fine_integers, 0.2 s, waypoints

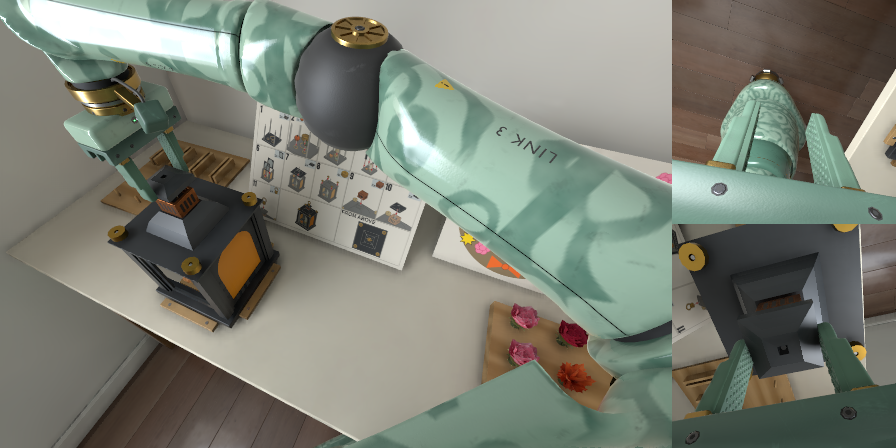R 545 100 284, 1 0 -100, -72 70 -1, 55. L 299 370 198, 0 -1 -100, 77 -63 0, 40. Base. Head -20 51. Camera 148 -26 582, 59 -22 -78, -35 -94 0
54528,10022,28435,-12190,28908,-63,5492,29901,36975,19816,28331,13429,-63,4017,0,0,0,-3575,8897

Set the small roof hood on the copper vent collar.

54541,9955,27981,-12174,28902,-63,4274,29892,36977,19819,28333,13430,-56,4017,3,0,-1,-3557,8900
